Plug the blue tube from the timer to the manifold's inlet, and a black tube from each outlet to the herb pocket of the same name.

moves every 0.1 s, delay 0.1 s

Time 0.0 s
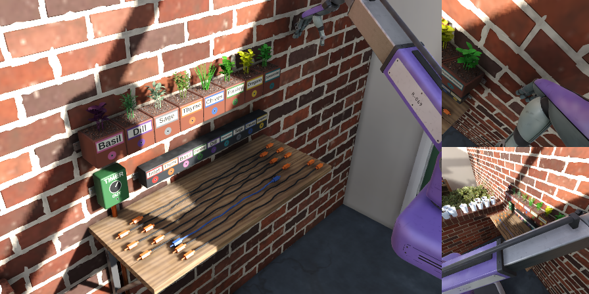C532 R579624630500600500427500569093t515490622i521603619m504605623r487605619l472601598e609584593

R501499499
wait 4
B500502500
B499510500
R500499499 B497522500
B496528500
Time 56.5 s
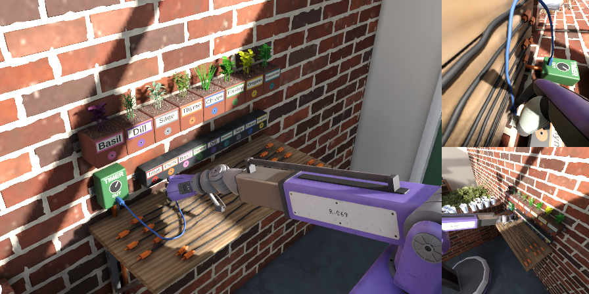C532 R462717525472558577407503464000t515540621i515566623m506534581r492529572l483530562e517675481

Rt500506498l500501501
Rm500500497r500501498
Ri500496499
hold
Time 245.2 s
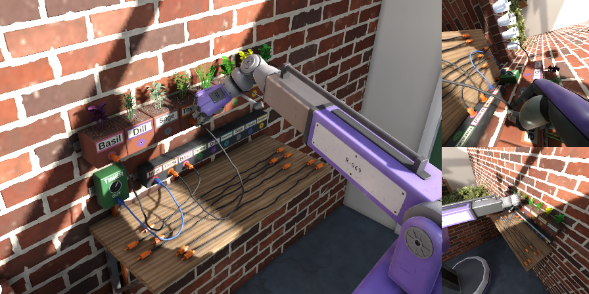C532 R484656533461580546424500435000t519544622i519560622m507533572r492528564l483531556e535617509

R496504510
R498503505
R501501500
R502500497
R503500496
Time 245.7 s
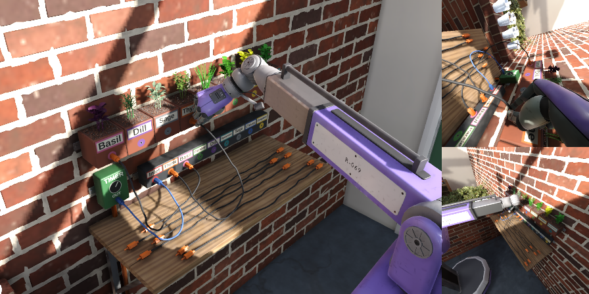C532 R484656533461579546424500436000t518544622i518561622m506533572r492528564l483531556e535617508

Rt500514493i501483495m500500502r500501502l501500503
Rt499498498i499496499m500500507r499501506l501499507
R501499499t499487500i498504501m500502509r499502512l499501509
Rt499486500i498506501r499502510l499501511
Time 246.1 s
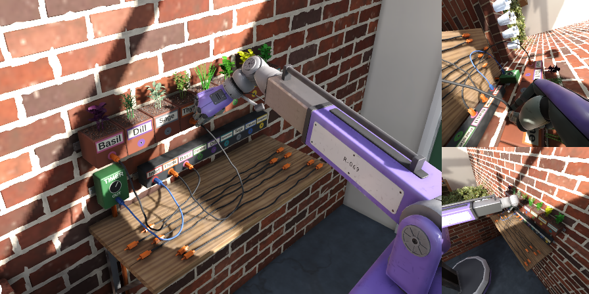C532 R485656532461579547423500436000t516543622i517560622m506533573r492529567l483531559e536617507

Rt499486500i498507501
R502498499t500494500m500502507r500501503l500501506
R504492497i500501500l500501502
R507484494l500501502
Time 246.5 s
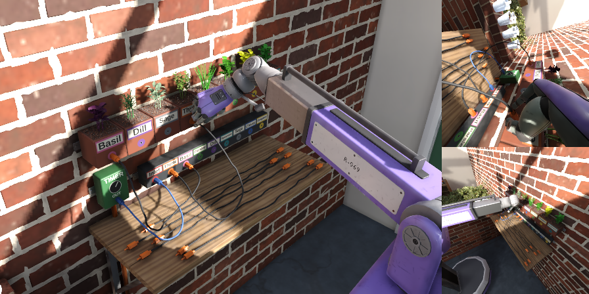C532 R485656532461579547423500436007t514528622i515567623m506535582r491531577l482532569e536617507

R512474492500502500500t500501500i500499500m500501502
R519467491501504500500
R529468497502509500500
R538475507504515500500
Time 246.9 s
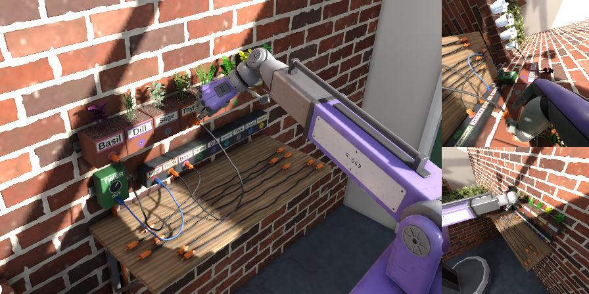C532 R489648529462579548422500438007t515529622i515566623m506536587r491531578l482532570e540610503

R545490521505522499500
R547504530506526499500
R545517538506528499500
R542526541506528499500
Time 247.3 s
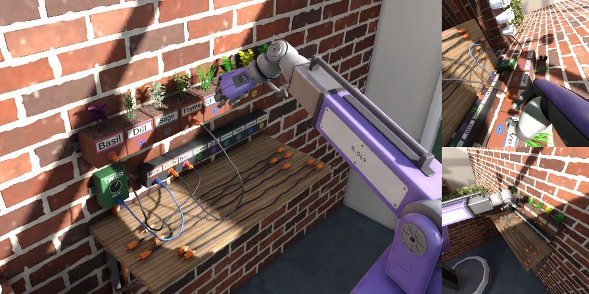C532 R505643536477576560408504460007t515529622i515566623m506536587r491531578l482532570e551606497

R540532543507528498500
R538534543507527498500
R536536544507527498500
R535537544506527499500
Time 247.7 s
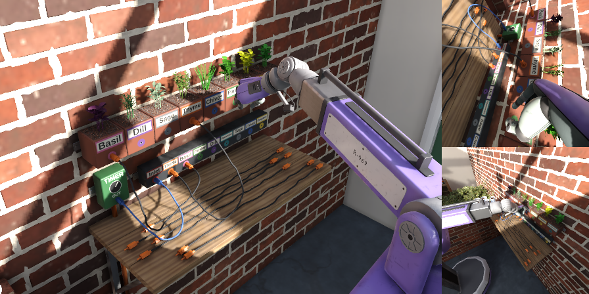C532 R521653552502571570400507495007t515529622i515566623m506536587r491531578l482532570e557616498

R534539543506526499500
R533539543506525498500
R533541543506525498500
R531542542506524498500
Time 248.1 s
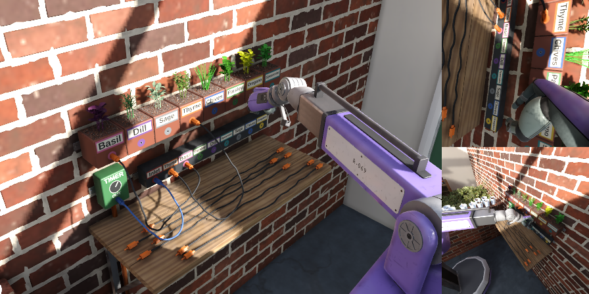C532 R536668569527566570405507530007t515529622i515566623m506536587r491531578l482532570e558630505

R530545540506523499500
R528548538506522499500
R524549533505519499500
R520549528504516499500
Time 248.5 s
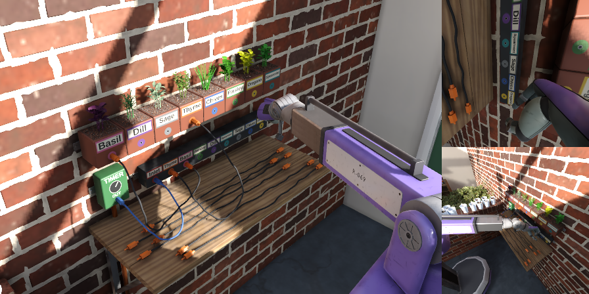C532 R549685584548561563418506558007t515529622i515566623m506536587r491531578l482532570e556646516

R514542519503511499500
R508534511502507499500
R504525505
R502520502
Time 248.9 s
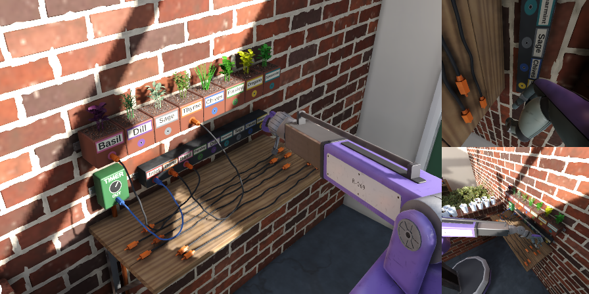C532 R555701593559558556429504570007t515529622i515566623m506536587r491531578l482532570e555662523

R501511500
hold
hold
hold
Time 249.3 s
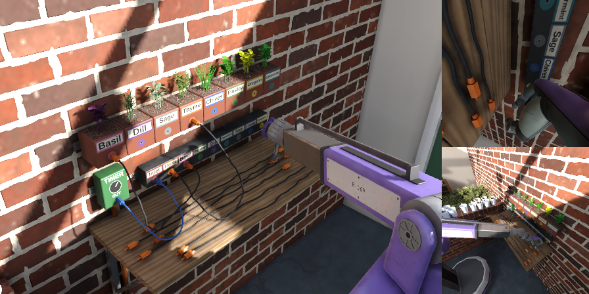C532 R555706593560558556430504571007t515529622i515566623m506536587r491531578l482532570e554667524

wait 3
R500515500500502500500
R499529501501503500500
R499532501
R499523500
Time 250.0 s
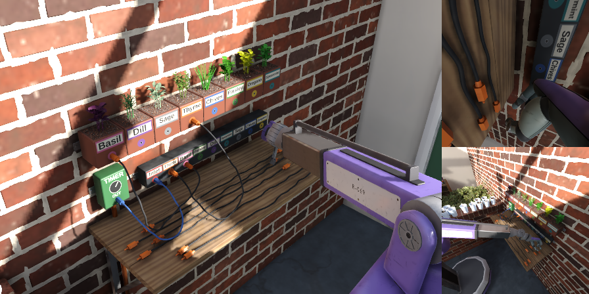C532 R555711593561557555431504572007t515529622i515566623m506536587r491531578l482532570e553672525

R500515499
R501511499
R501507499
hold
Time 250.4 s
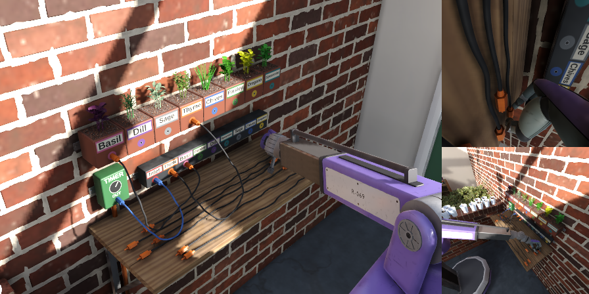C532 R555719594561557555431503573007t515529622i515566623m506536587r491531578l482532570e553678525

hold
hold
Rt500502500i500496499
Rt500504500i501495499
Ri500496499
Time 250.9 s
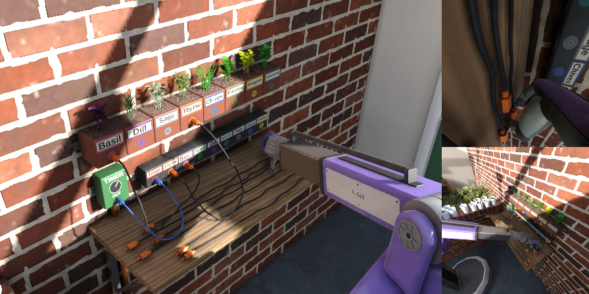C532 R555720594561557555431503573005t515530622i515565622m506536587r491531578l482532570e553679525

Rt500504500i500501500
Rt500504500
hold
Rt500504500i499507501
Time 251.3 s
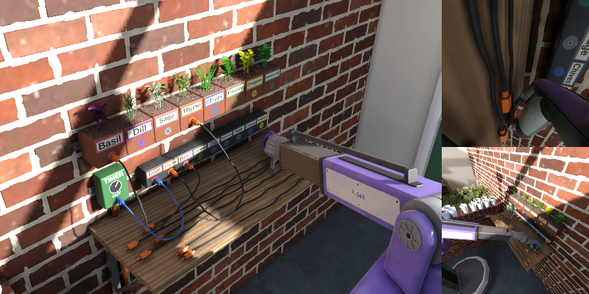C532 R555720593561557555431503573001t515534622i516564622m506536587r491531578l482532570e553679525

Rt501504498i500501500m500500499r500500499l501500500
Rt501509497i501494499m500498496r500499496l501499496
Ri501490498l502499496
R500498499i501492499m500498496r500499496
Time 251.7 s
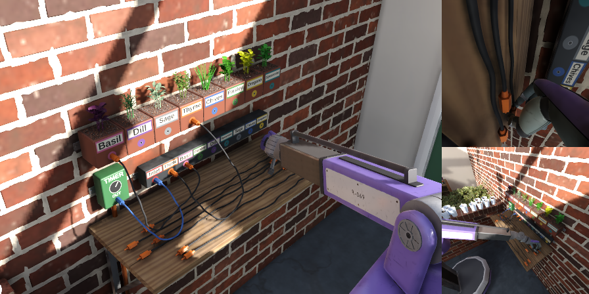C532 R555720594561557555431503573000t515539621i515566622m506536585r491531577l482532568e553679525

R500495499m500498496r500499496l502500496
R500492500m500498496r500499496l501499496
R501489500t501508498i501492499m500499496r500499496
R501490499t501509497m500499496r500499496l501499496
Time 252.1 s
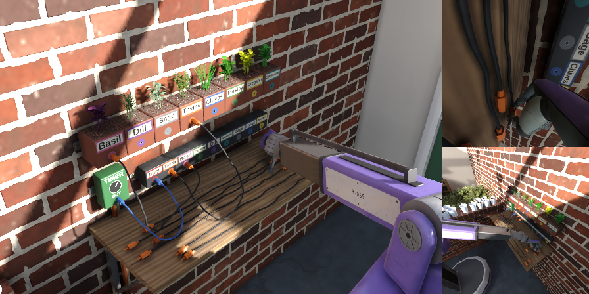C532 R555718594561557555431503573000t515538621i515565623m506533580r492530572l483531563e553678525

Rt501510497i501492498m500499496r500499496l501500496
Rm500499496r500499496
Rm501499496r500499496l500500498
Ri501491498m501499496r500500496l500500498
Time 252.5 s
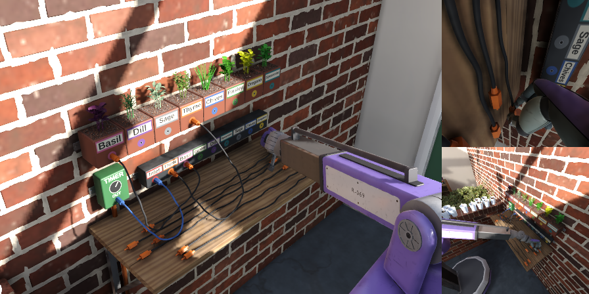C532 R555716593561557555431503573000t516539621i515565622m506533576r492528568l484530559e553676525

Rm500499496r500500496
hold
Rm500500497r500500497l500501500
hold
R499499499t500510496i502489498r500501498
R494499494t500513495i502486497m500501499
R487499487i502485497
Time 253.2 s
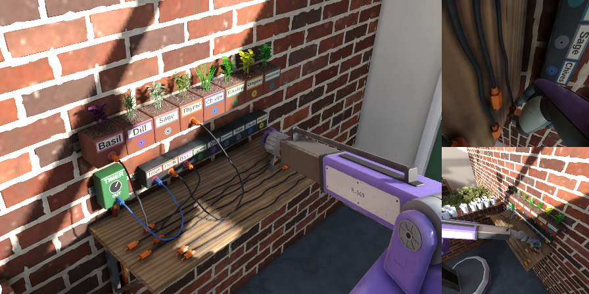C532 R555716593561557555431503573000t516539621i515565622m507532570r492528564l483531556e553676525

R481499480t501514494
R478499477
R477498476
R477495476
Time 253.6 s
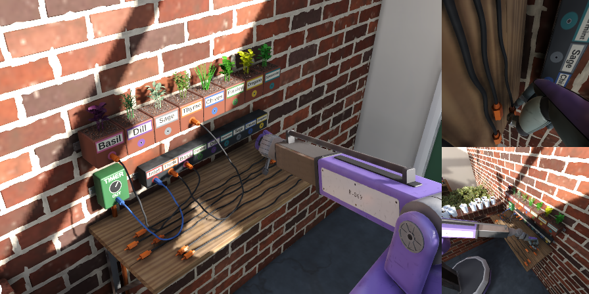C532 R548716587561557555431503573000t516539622i516563622m507533570r492529564l483531557e547676519

R479482478499498500500
R482467480499496500500
R484451479499491500500
R484442476499487501500
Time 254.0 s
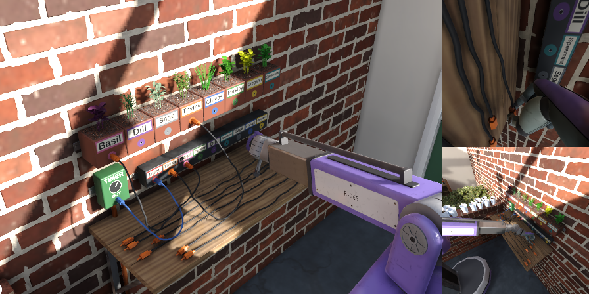C532 R540710579560557556430504571000t516539622i516563622m507533570r492529564l483531557e542670511

R484437474498482501500t501517492i502486496
R484439474498480501500t502520490i503483495
R486441476498478501500t502523489i503479494
R488445477498478501500t502525488i504475492
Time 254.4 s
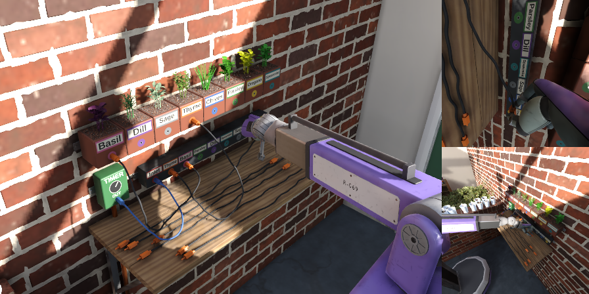C532 R533688570546559566416505555000t516540621i516564622m507533570r492529564l483531557e545650501

R489449477498476501500t503527486i505471490
R488453477497474501500t504530483i506469488
R488461477497472501500
R488472478497470501500t503530483
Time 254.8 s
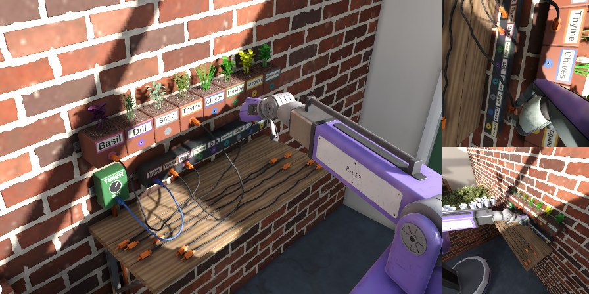C532 R527669561524562575404505527000t516540621i516563622m507533570r492529564l483531557e553633495

R489492480497470501500
R489510483497470502500
R489531486497470502500
R488546489497470502500
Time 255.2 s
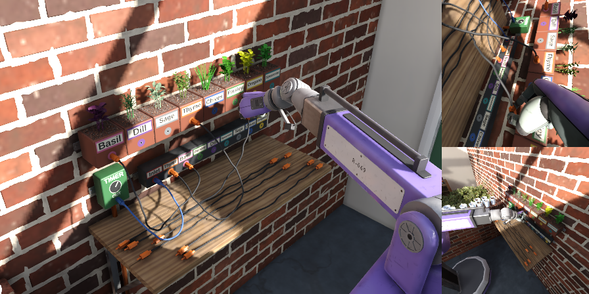C532 R521664553494564576401505488000t516540621i516563622m507533570r492529564l483531557e560628497

R486559493496470501500
R483563499496472501500
R478561507496475501500
R474553513497479501500
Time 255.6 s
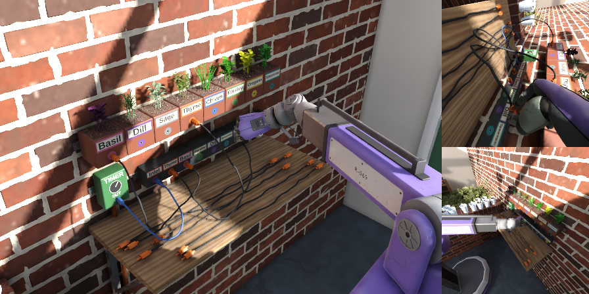C532 R515680549468566568411503455000t516540621i516563622m507533570r492529564l483531557e562644508

R475536517498486500500
R478521517499492500500
R483509515
R488503512t502523488i504477493r500500498l501500500
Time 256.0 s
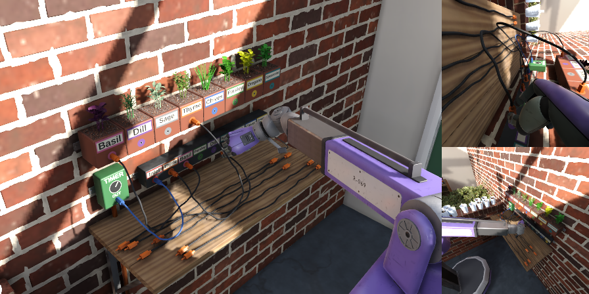C532 R504699555451567556425500434000t516540621i516563622m507533570r492529564l483531557e555657524

R493500508t500515493i502486496m500499499
R497499503500499500500t500514494i502487497
hold
R501499499500500500500
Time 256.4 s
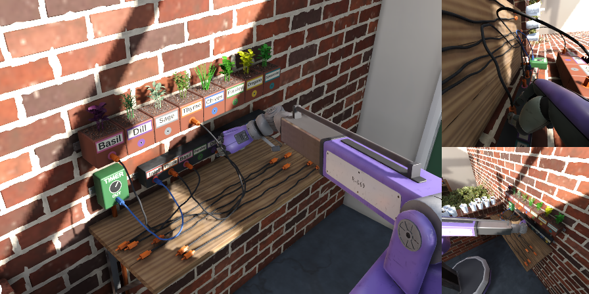C532 R500700559451568555426500433000t515540621i515564622m507532569r492529564l483531556e552659528

hold
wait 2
R501499500
R501499501
R499499502
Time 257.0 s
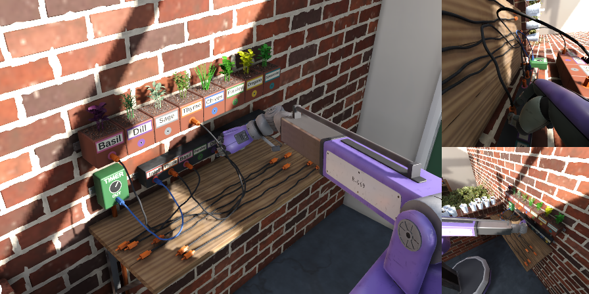C532 R501700559451568555426500433000t515540621i515564622m507532569r493529564l483531556e552659528

R497499503
R496499504
R497499504
R497499504
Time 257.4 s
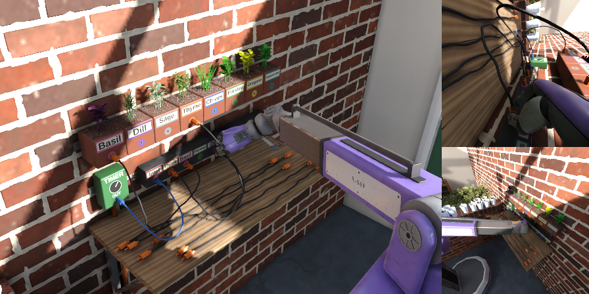C532 R500700560451568555426500433000t515540621i515564622m507532569r493529564l483531556e551659530

R497499503
Rt502518492i503483496m500501501
R498500502t502520490i503480494
R499500502t502524488i503477493
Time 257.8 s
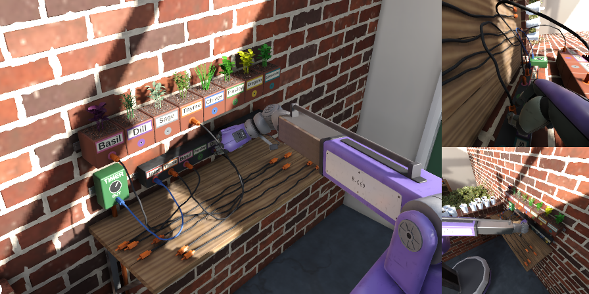C532 R499700561451568555426500433000t516540621i516563622m507532569r493529564l483531556e551659531

Rt502526486i503474491
Rt503528484i505471489
Rt503530483i505469488
hold
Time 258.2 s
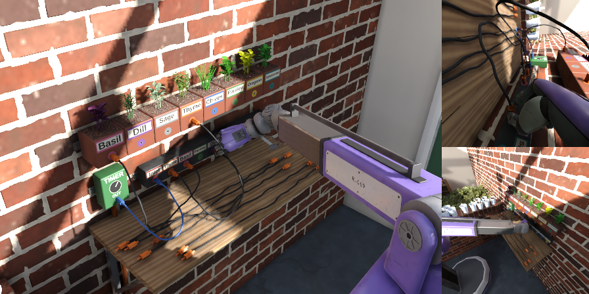C532 R499700561451568555426500433000t516541621i522563623m507533570r493529564l483531556e551659531

hold
hold
hold
R498500503500497500500t505529483i506470489
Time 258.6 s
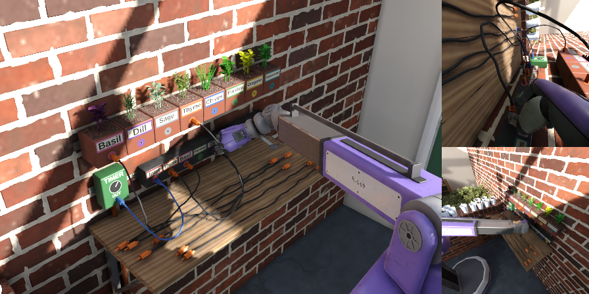C532 R499700561451568555426500433000t515541621i516563622m507533570r493529564l483531556e551659531

R498501505500495500500
R497501507500493500500t504528484i505472489
R497501507500492500500
R497501506500492500500
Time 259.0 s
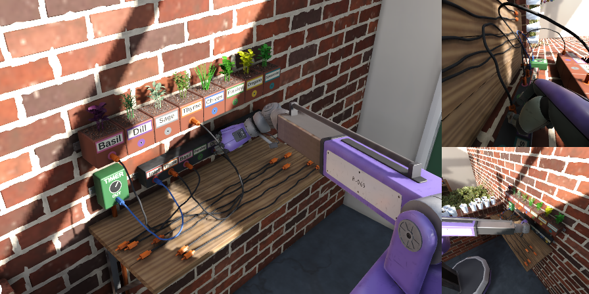C532 R498700562448568551430500429000t517541621i516563622m507533570r493529564l483531556e550659534

R497501506500494500500t501526485
hold
hold
R497501504501500500500t499525486
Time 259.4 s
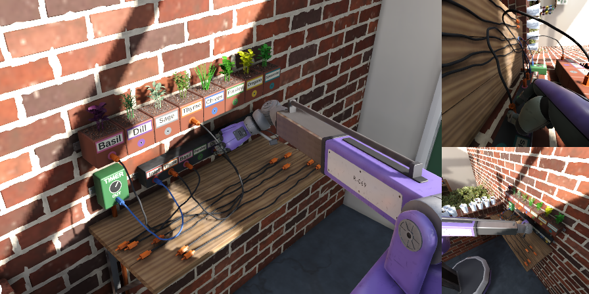C532 R498700562444568547436500423000t519542620i516564623m507533570r493529564l483531556e550659539

hold
hold
R497500501500505500500
R498499498500509500500
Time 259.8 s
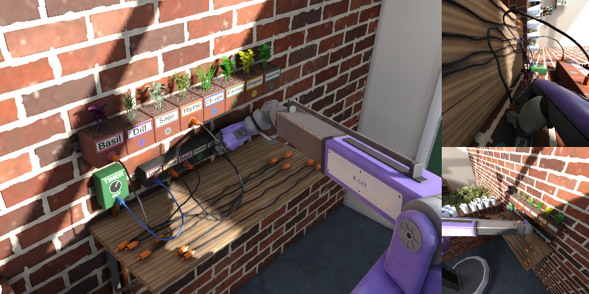C532 R498700562444568547436500423000t518542620i516564623m507533570r493529564l483531556e550659539

R497500499500505501500
R497500503500498501500
R497500505500493500500
R496500506500493500500
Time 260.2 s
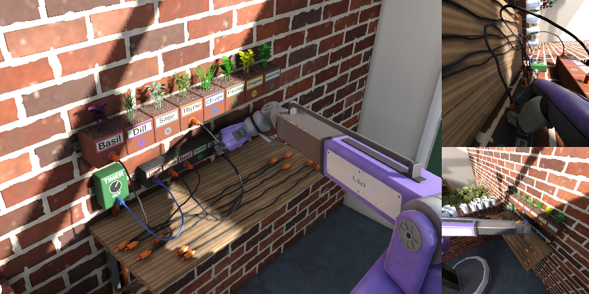C532 R498700562446568550432500427000t518542620i516564622m507533570r493529564l483531556e550659536

hold
hold
R496501504501500500500t498524487
hold
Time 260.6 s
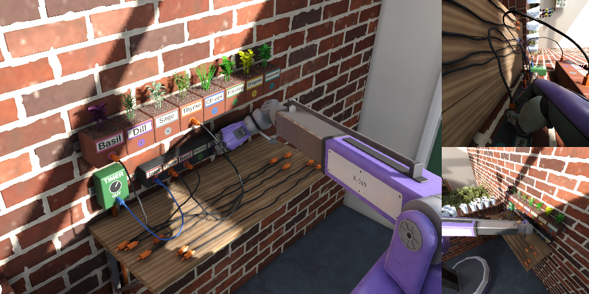C532 R498700562443568546437499422000t519542620i516564622m507533570r493529564l483531556e550659540

hold
R496501504500500500500
R496501503t497523488i504471490
R498501502t496522489i504473491
R500501500t496520490i504474492
R501500498i504475492
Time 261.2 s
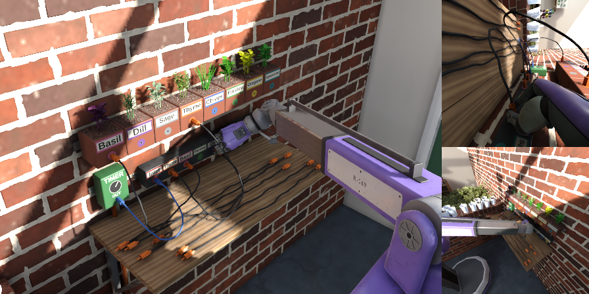C532 R498700562443568545438500422000t518542620i516564623m507533570r493529564l483531556e550659540

R502500497t497520490
R504500496i504477493
R505500494
R506499493
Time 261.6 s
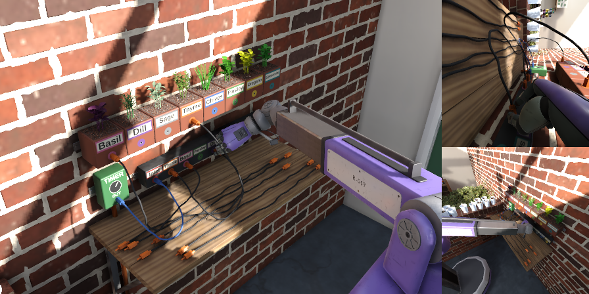C532 R499701562443568546437500422000t516541621i516563622m507533570r493529564l483531556e551659539

R507499492
Rt501521490i502479494
Rt503518492i502483495m500500499
Rt506511496i501491498
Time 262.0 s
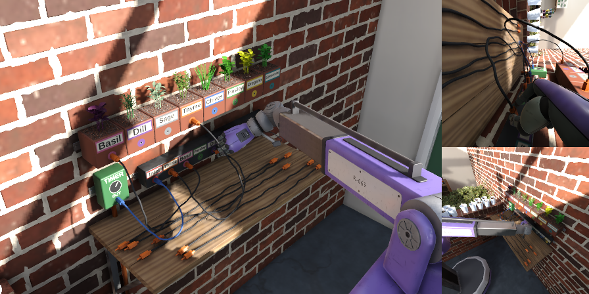C532 R501701560443568546437500422000t510540621i517562622m507533570r493529564l483531556e552659537

Rt507510497i501494499
Rt506510496
Rt505511496
hold
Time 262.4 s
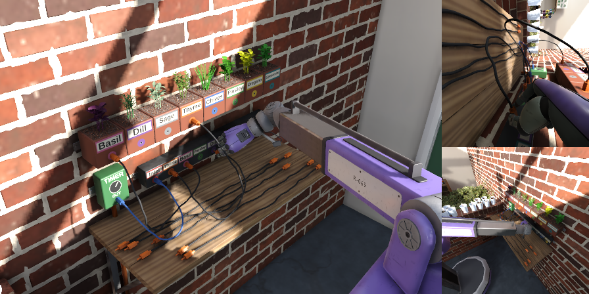C532 R501701560443568546438500422000t512539622i516563622m507533570r493529564l483531556e552659537

hold
hold
R501498498499504499500
R501497497498508498500
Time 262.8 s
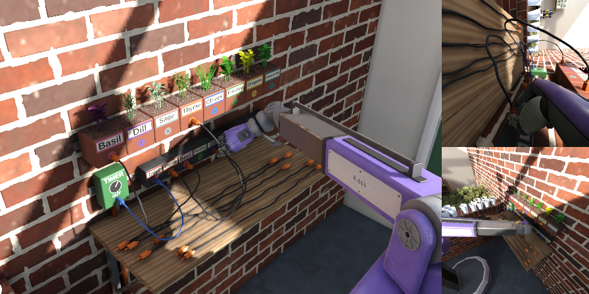C532 R501701560443568546438500422000t514539622i516563622m507533570r493529564l483531556e552659537

R501497496498510498500
R501497497498510498500
R501498498
R501499499499503499500t504511496
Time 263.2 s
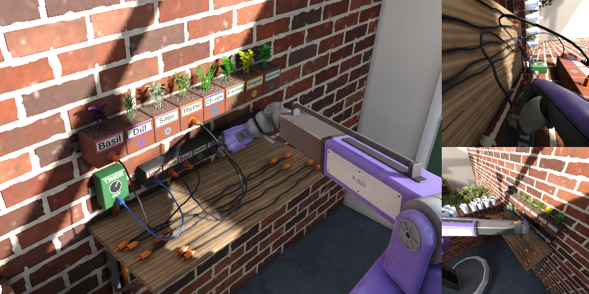C532 R501700559450571550429500429000t514539622i516563622m507533570r493529564l483531556e552658532

R501499499
hold
hold
hold
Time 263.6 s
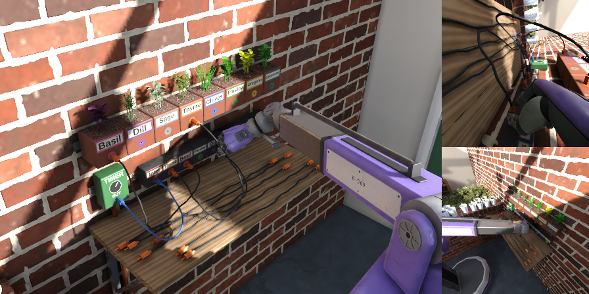C532 R501700559452572551427500431000t515539622i516563622m507533570r493529564l483531556e552657531

R499499499
R498500499
R497500500
R497500502
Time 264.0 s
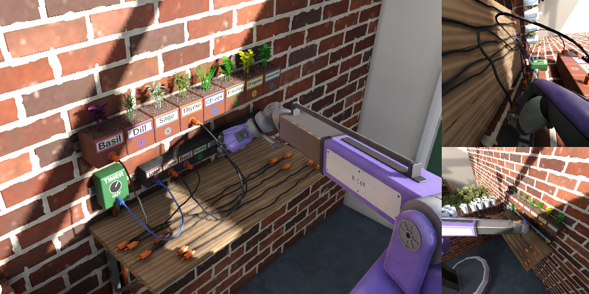C532 R501700559452572551427500431000t515539622i516563622m507533570r493529564l483531556e551657531

R497499503
R497499504
R497499504t502512495i500494499
R497499504
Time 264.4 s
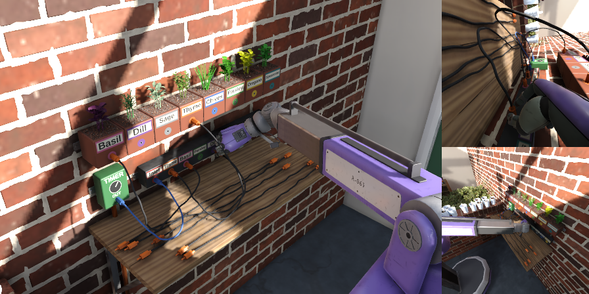C532 R499701560452572551427500431000t515539622i516563622m507533570r493529564l483531556e550658532

hold
Rt502513495i501490498
Rt502515494i502487497
Rt502517492i502485496
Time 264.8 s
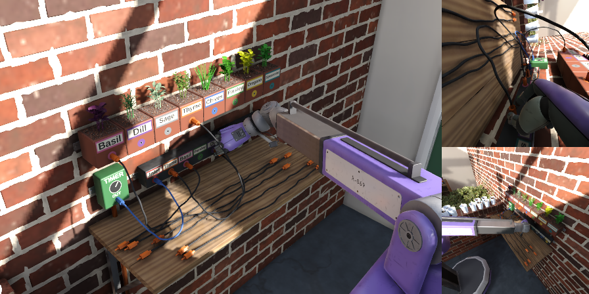C532 R499700561452572550427500431000t516540621i515564622m507533570r493529564l483531556e549658533

Rt502518491i503482495
Rt502520490i503479494
Ri503478494
hold
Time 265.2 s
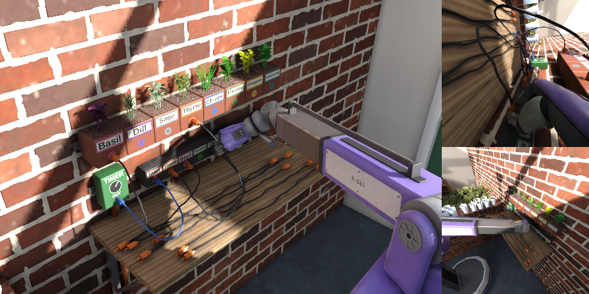C532 R499700561452572550427500431000t517542621i515564622m507533570r493529564l483531556e549658533

hold
R500500503500498500500t503525486i505474491
R500500506500496500500t503527485i505472490
R500500507500494500500
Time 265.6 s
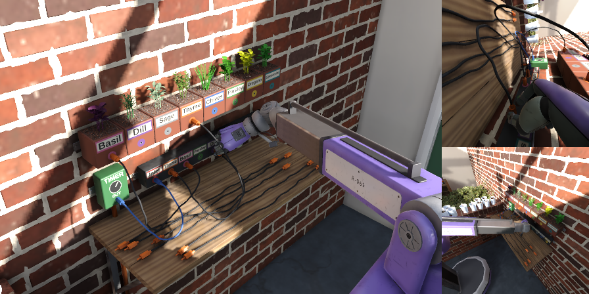C532 R499701561452572550428500431000t517541621i515563622m507533570r493529564l483531556e549658534

R499500507501493500500
R498500507501493500500
R497500506500494500500
hold
